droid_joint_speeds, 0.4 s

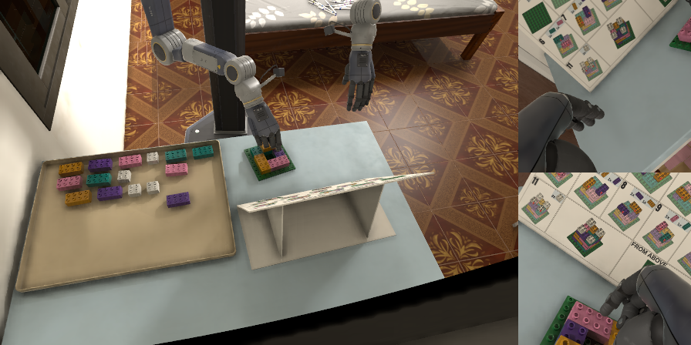R joints -34 22 -16 78 -9 -55 36, 459 169 75, 5 23 -97, 93 35 13, 23, tips 15 20 126, 15 73 125, 6 43 74, -10 41 66, -21 39 59. L joints 106 101 -136 117 35 -11 51, 304 411 132, 0 0 -100, -100 0 0, 96, tips 15 12 123, 21 -106 124, 4 -106 125, -12 -107 122, -28 -104 102. Torso joints 610. Base. Camera 1063 81 836, -55 4 -84, 2 100 4

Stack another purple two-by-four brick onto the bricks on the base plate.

[-0.20, 0.09, -0.09, 0.24, -0.48, -0.95, 0.21, 0.76, 0.001, 0.003, -0.003, 0.000, 0.000, 0.000, 0.000, 0.000, 0.000, 0.000, 0.000, 0.000, 0.000, 0.000, 0.000, 0.00, 0.00, 0.00, 0.00, 0.00, 0.00, 0.00, 0.00, 0.000, 0.000, 0.000, 0.000, 0.000, 0.000, 0.000, 0.000, 0.000, 0.000, 0.000, 0.000, 0.000, 0.000, 0.000, 0.001, 0.000, 0.000, 0.000]
